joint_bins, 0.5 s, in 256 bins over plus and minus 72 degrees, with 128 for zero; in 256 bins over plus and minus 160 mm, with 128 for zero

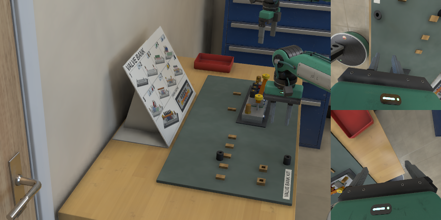R joints 92 15 -85 68 -90 96 -127, 703 -51 151, 0 0 -100, 0 -100 0, 110. L joints 91 98 -90 120 90 -90 -51, 388 531 100, 0 -1 -100, 95 30 0, 36. Torso joints 566. Base. Camera -92 1880 837, 50 -74 -46, -82 -57 2

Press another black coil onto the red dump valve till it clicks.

128 128 128 128 128 128 128 255 123 149 124 123 125 136 102 83 128 128 128 128
